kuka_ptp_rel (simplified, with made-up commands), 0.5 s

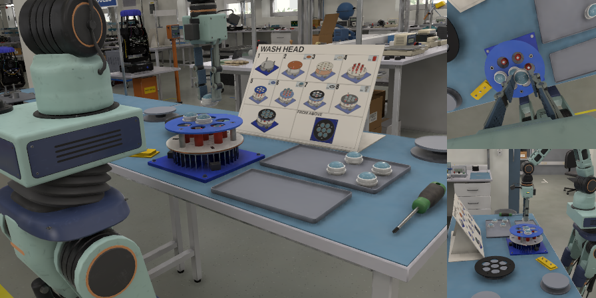R joints -19 13 -14 126 5 41 4, 400 42 188, 1 0 -100, -3 -100 0, 37. Torso joints 440. Base. Camera -334 -738 371, 67 68 -30, 70 -71 -6

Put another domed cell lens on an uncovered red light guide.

PTP_REL {A1 -5.65, A2 1.05, A3 3.44, A4 7.80, A5 -0.21, A6 -9.22, A7 7.12}
GRIP(29.7)
